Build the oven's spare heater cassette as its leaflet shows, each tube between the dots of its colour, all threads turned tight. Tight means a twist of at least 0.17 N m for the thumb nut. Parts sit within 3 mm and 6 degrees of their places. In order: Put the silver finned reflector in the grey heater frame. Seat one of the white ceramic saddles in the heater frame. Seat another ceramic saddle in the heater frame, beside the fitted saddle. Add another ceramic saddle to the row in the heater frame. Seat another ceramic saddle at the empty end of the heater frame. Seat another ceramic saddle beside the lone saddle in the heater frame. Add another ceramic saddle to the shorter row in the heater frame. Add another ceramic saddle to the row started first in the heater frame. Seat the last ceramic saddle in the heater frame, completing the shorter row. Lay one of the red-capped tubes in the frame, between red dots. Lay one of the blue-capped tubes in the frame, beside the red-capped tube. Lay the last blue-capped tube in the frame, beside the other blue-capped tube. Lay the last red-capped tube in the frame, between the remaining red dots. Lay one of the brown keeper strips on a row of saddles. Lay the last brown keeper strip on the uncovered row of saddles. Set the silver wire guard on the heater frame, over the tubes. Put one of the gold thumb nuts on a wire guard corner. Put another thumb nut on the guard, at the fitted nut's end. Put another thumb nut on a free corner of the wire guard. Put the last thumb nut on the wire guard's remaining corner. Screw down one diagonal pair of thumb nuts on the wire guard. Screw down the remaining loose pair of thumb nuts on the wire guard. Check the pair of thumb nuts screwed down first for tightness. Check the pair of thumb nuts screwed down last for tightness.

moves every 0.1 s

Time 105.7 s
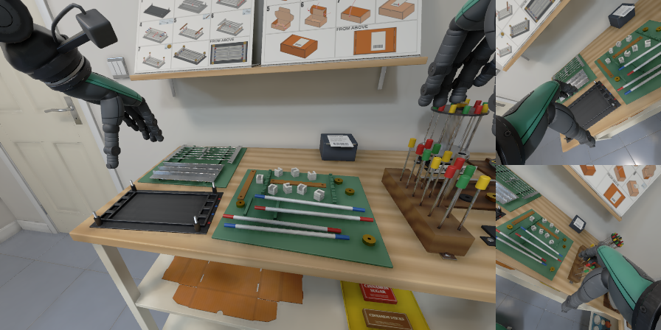C528 R557515302500600499526501597096t515488623i521606624m504606625r487607622l472604602e610504229 L448533337500600499476499403096t515512623i521394624m504394625r487393622l472396602e387535273 E514512

hold
E505490
E517465
E534431
E548402
E555389
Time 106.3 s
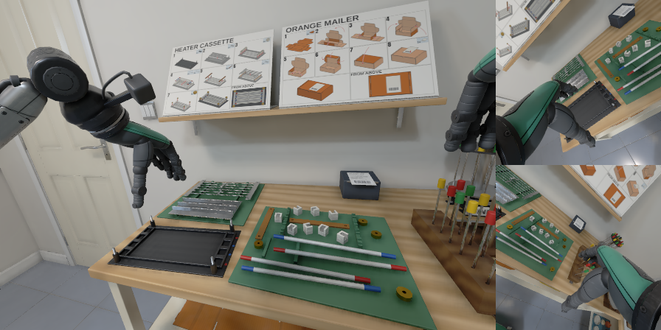C515 R564521295500600499535501594096t515488623i521606624m504606625r487607622l472604602e609509217 L459539341500600499466499406096t515512623i521394624m504394625r487393622l472396602e392541285 E520500

E551397
E537425
hold
hold
hold
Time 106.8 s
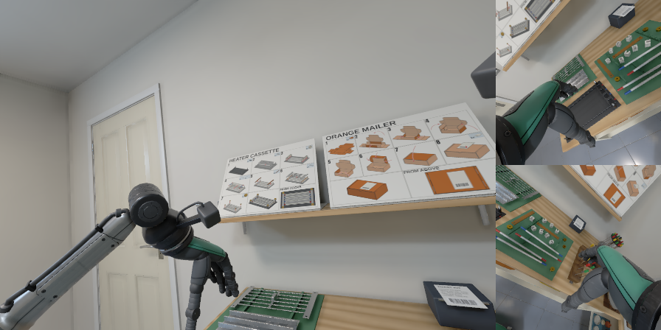C493 R574531285500600499552501586096t515488623i521606624m504606625r487607622l472604602e605519200 L480549349500600499449499414096t515512623i521394624m504394625r487393622l472396602e403551306 E531478

hold
hold
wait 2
E490510
E465534
E430567
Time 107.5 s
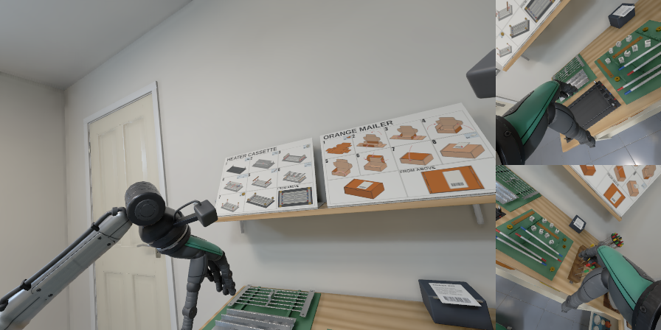C495 R572530287500600499549501587096t515488623i521606624m504606625r487607622l472604602e606518203 L476548348500600499452499412096t515512623i521394624m504394625r487393622l472396602e401550302 E529480

E400597
E384612
E389608
E413584
hold
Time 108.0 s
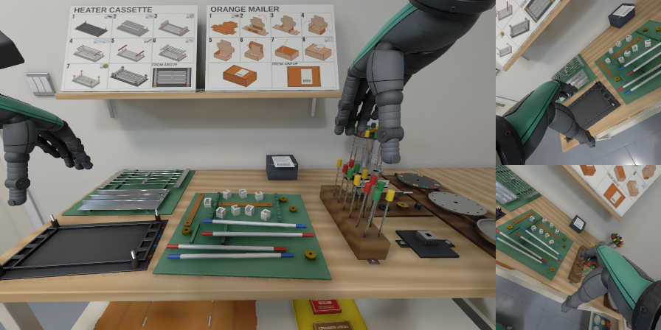C523 R539517312500600499504501600096t515488623i521606624m504606625r487607622l472604602e606506252 L425535322500600499497499400096t515512623i521394624m504394625r487393622l472396602e379537247 E501507

hold
hold
hold
hold
hold
hold
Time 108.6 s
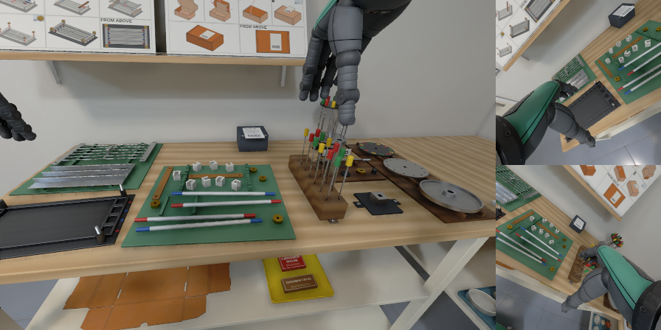C530 R527514316500600499492501600096t515488623i521606624m504606625r487607622l472604602e602503265 L413532313501600499510499400096t515512623i521394624m504394625r487393622l472396602e377534233 E494514

L498502489500503500500
L495506477500507500500
R500499499 L490509463500510500500
L488511454500513500500
L487513449500515500500
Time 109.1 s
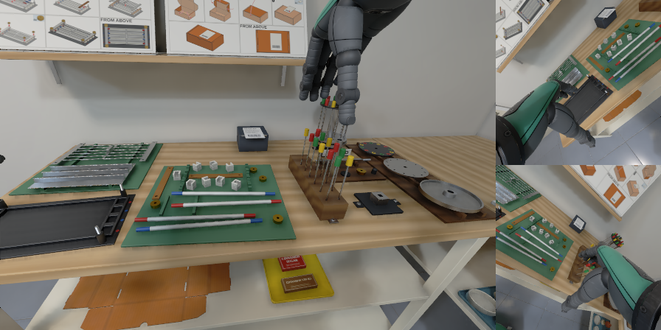C530 R527514316500600499492501600096t515488623i521606624m504606625r487607622l472604602e602503265 L409536297500600500494500400096t515512623i521394624m504394625r487393622l472396602e373535215 E494514

L487513448500515500500
L487513448499515500500e513498428
L487513448499515500500e519503434
L487513449499515500500e522509442
L487513451499514500500e524512450
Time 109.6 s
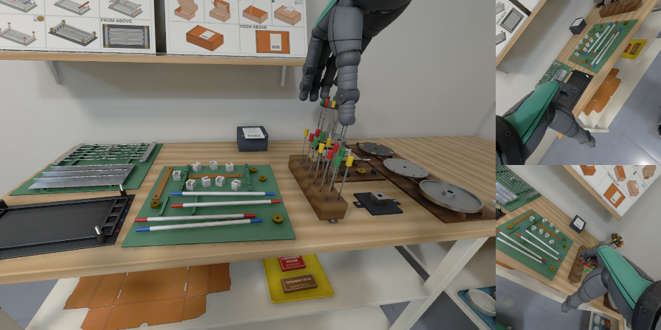C530 R527514316500600499492501600096t515488623i521606624m504606625r487607622l472604602e602503265 L402543271499600500468500405096t515512623i521394624m504394625r487393622l472396602e380534179 E494514

L490510460499512499500
L493507471499509499500
L496504485500505500500
hold
L499500499
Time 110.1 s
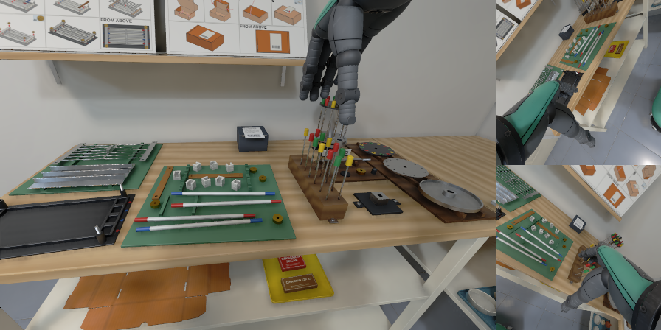C530 R527514316500600499492501600096t515488623i521606624m504606625r487607622l472604602e602503265 L400546260500600501458501409096t515512623i521394624m504394625r487393622l472396602e387539167 E494514

hold
hold
B504504503
B511511508
B519520515
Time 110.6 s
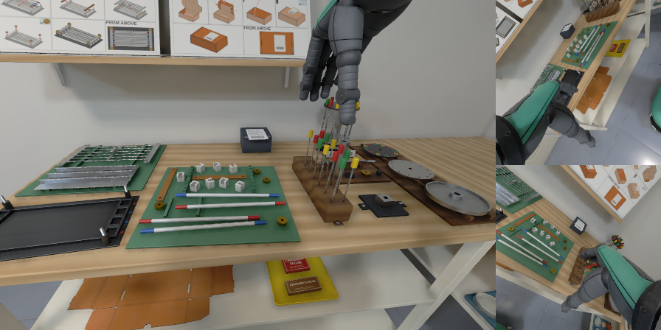C530 R527514316500600500492500600096t515488623i521606624m504606625r487607622l472604602e602503265 L399546260499600501458500409096t515512623i521394624m504394625r487393622l472396602e387539168 E494514

L496502503499500499500 B526528520
B531535525
L498501501 B536540528
B539543531
B540544532
